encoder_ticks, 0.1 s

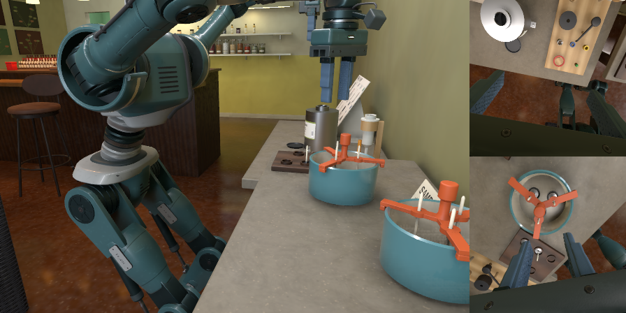R joints 116 27 -104 73 -67 95 -96, 533 -152 1065, 0 1 -100, -64 -77 -1, 42. L joints -28 137 40 72 128 -104 14, 456 376 1193, 0 0 -100, 0 -100 0, 110. Torso joints 341. Base. Camera 513 -830 1148, -25 92 -31, 96 26 -1
3372,2351,861,2881,1291,3124,961,42,1735,3604,2507,2868,3508,868,2210,110,341,0,0,2048

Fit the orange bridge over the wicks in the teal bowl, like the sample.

done
